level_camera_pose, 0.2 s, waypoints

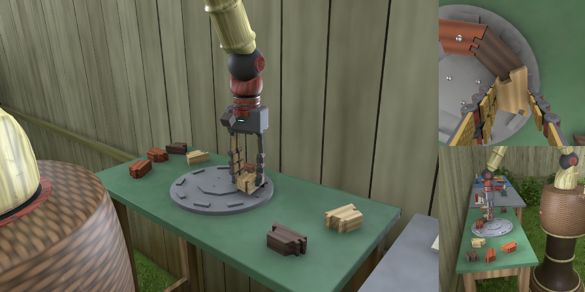R 54 355 784, 0 100 0, 83 0 -56, 46. Base. Camera 416, -2 33 94, 100 5 0
R514589446500600500583500444046 B500500500

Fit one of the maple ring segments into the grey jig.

R514591446500600500583500444038
